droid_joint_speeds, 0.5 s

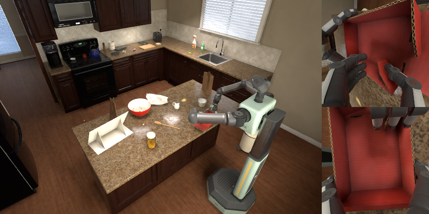R joints 86 33 -102 100 -60 4 151, 506 -52 947, -4 34 -94, 100 10 0, 126, tips 0 -92 134, 23 83 141, 0 89 136, -23 98 132. L joints 87 48 -112 103 -27 15 62, 529 66 968, 6 -70 -71, -6 71 -71, 40, tips 0 30 145, 23 -27 146, 0 -28 146, -23 -28 146. Torso joints 822. Base. Camera -435 1450 2303, 63 -51 -59, -63 -78 0

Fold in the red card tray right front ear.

[0.00, 0.00, 0.00, 0.00, 0.00, 0.00, 0.00, 0.00, 0.000, 0.000, 0.000, 0.000, 0.000, 0.000, 0.000, 0.000, 0.000, 0.000, 0.000, 0.000, 0.07, 0.25, -0.04, 0.13, -0.10, 0.05, -0.11, 0.69, 0.000, 0.000, 0.000, 0.000, 0.000, 0.000, 0.000, 0.000, 0.000, 0.000, 0.000, 0.000, 0.002, 0.000, 0.000, 0.000]
